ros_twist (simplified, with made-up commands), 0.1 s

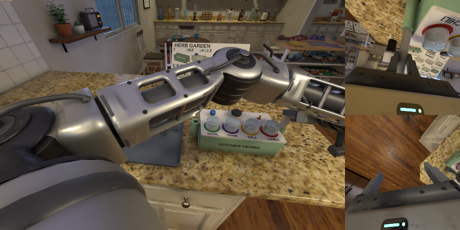R 380 -319 340, 0 0 -100, 0 100 0, 110. L 633 36 152, 63 52 -57, -63 77 0, 22. Base. Head 46 40. Camera 99 61 438, 53 55 -64, 72 -69 0

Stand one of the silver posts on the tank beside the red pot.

right_twist: {linear: {x: 0.000, y: 0.000, z: 0.000}, angular: {x: 0.00, y: 0.00, z: 0.00}}
right_gripper: {position: 0.110}
left_twist: {linear: {x: 0.000, y: 0.000, z: 0.000}, angular: {x: 0.00, y: 0.00, z: 0.00}}
left_gripper: {position: 0.035}
cmd_vel: {linear: {x: 0.000, y: 0.000}, angular: {z: 0.00}}
head: {pan: 0.00, tilt: 0.00}
